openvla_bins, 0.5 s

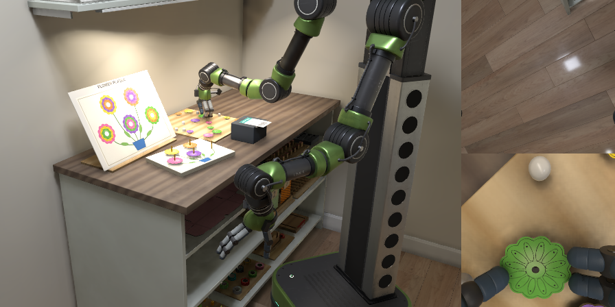R -124 -175 2294, -1 92 39, 41 36 -84, 44, tips 0 -31 130, 12 30 131, -12 30 131. L 40 275 1347, -35 87 35, 86 14 50, 126, tips 0 75 145, 12 -74 147, -12 -74 147. Base. Camera 1538, 1 -92 -39

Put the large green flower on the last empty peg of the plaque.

128 128 128 128 128 128 55 128 129 127 128 128 127 128 128 127 128 128 128 128 128 128 255 128 128 128 128 128 128 128 128 128 128 128 128
